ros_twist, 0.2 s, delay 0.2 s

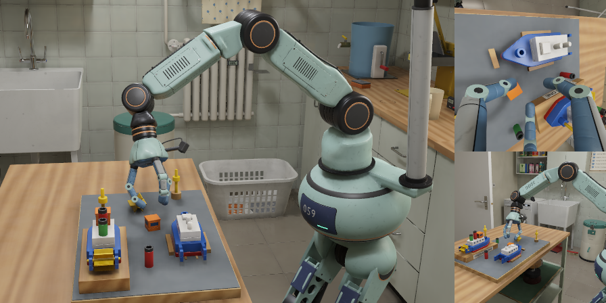R 582 -27 107, 10 51 -86, 88 36 31, 51, tips 0 -34 146, 29 17 147, -29 16 146. Base. Camera 1234 1145 676, -56 -76 -31, -81 58 3

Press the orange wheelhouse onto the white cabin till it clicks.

twist: {linear: {x: 0.002, y: -0.006, z: -0.003}, angular: {x: 0.02, y: 0.03, z: -0.06}}
gripper: {position: 0.051}
thumb: {thumb_x: 0.000, thumb_y: 0.000, thumb_z: 0.000}
index: {index_x: 0.000, index_y: 0.000, index_z: 0.000}
middle: {middle_x: 0.000, middle_y: 0.000, middle_z: 0.000}
cmd_vel: {linear: {x: 0.000, y: 0.000}, angular: {z: 0.00}}
